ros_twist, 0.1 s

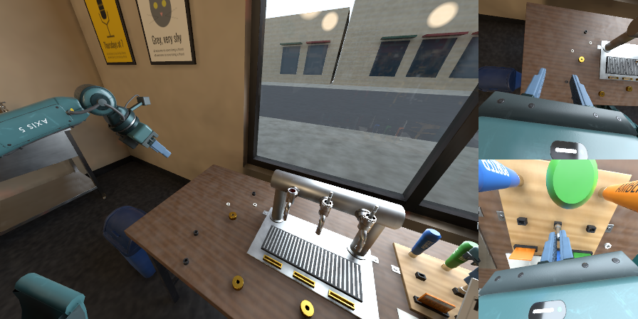R 494 -558 84, -1 0 -100, 9 -100 0, 8. L 501 395 365, 50 -19 -84, -38 -93 -2, 48. Base. Head 15 30. Camera 116 24 606, 83 23 -51, 26 -96 0

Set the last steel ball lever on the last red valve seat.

right_twist: {linear: {x: 0.000, y: 0.000, z: 0.000}, angular: {x: 0.00, y: 0.00, z: 0.00}}
right_gripper: {position: 0.000}
left_twist: {linear: {x: 0.000, y: 0.000, z: 0.000}, angular: {x: 0.00, y: 0.00, z: 0.00}}
left_gripper: {position: 0.048}
cmd_vel: {linear: {x: 0.000, y: 0.000}, angular: {z: 0.00}}
head: {pan: 0.00, tilt: 0.00}
